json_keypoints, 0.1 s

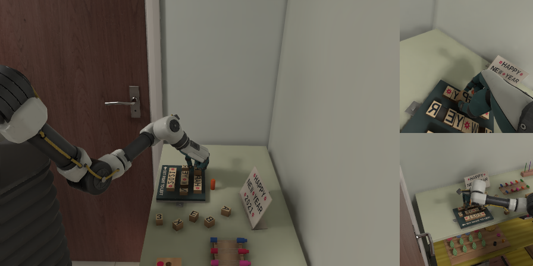R 562 -365 878, 13 6 -99, 47 -88 1, 13, tips 15 27 124, 15 64 125, 7 45 62, -10 42 56, -22 42 51. Base. Camera -385 -855 1583, 79 41 -46, 47 -88 2
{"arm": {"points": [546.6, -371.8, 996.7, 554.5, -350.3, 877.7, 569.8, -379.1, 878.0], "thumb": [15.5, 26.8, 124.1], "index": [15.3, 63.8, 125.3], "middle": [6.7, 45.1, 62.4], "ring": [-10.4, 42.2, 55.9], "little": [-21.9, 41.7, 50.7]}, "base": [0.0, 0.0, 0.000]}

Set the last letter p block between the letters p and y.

{"arm": {"points": [542.8, -374.5, 995.7, 553.0, -358.6, 876.8, 562.3, -376.2, 876.9], "thumb": [16.9, 40.7, 120.3], "index": [17.3, 50.4, 121.1], "middle": [6.7, 45.1, 62.3], "ring": [-10.5, 42.2, 56.0], "little": [-21.4, 41.7, 50.6]}}
